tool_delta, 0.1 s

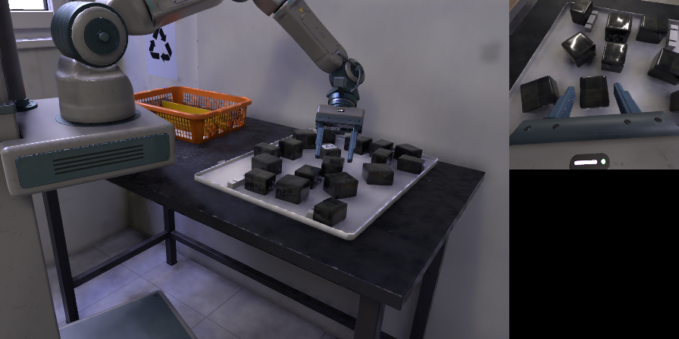R 195 328 897, -20 71 -68, -96 -1 27, 64. Base. Camera 379, 1 38 92, 100 -3 0

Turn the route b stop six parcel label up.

R486500514501499501500 B500500500
